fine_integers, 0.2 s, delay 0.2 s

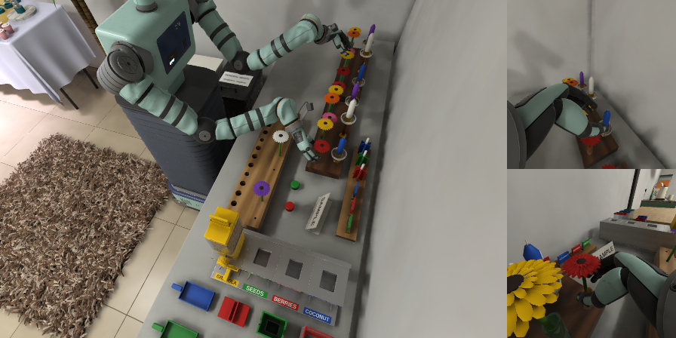R 657 -108 99, 66 18 -72, 23 -97 -3, 29, tips 13 19 104, 18 60 105, 4 60 105. L 660 284 259, 71 -6 -70, -7 -100 0, 29, tips 12 -19 105, 18 -60 106, 3 -60 105. Base. Camera 693 -711 898, -25 49 -84, 94 35 -7
65677,-10835,9882,-27962,-3155,-11100,2904,1273,1857,10438,1778,6015,10512,356,6026,10506,65994,28413,25865,28628,-1027,12071,2867,1245,-1881,10479,1806,-6023,10556,298,-5994,10503,0,0,0

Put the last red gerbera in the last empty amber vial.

65336,-10886,10271,-27747,-3603,-11674,2922,1260,1856,10465,1811,6040,10599,360,5955,10504,65979,28409,25880,28629,-1029,12080,2872,1255,-1859,10481,1802,-5962,10556,295,-5998,10499,17,21,2
